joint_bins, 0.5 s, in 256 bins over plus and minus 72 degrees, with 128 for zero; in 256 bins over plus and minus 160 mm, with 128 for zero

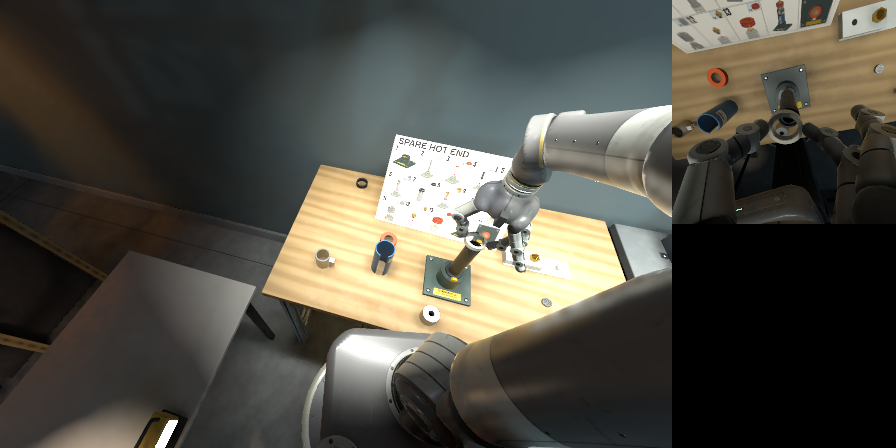R joints -44 -8 -65 128 -26 66 83, 389 -155 1054, 0 1 -100, -46 -89 -1, 45, tips 0 -32 176, 30 96 176, 0 35 178, -30 106 172. Torso joints 747. Base. Head 4 55. Camera 12 161 1606, 58 4 -82, 7 -100 0

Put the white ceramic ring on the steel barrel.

128 131 125 129 131 125 125 50 128 128 128 128 128 128 128 128 128 128 128 128 128 128 128 128 128 128
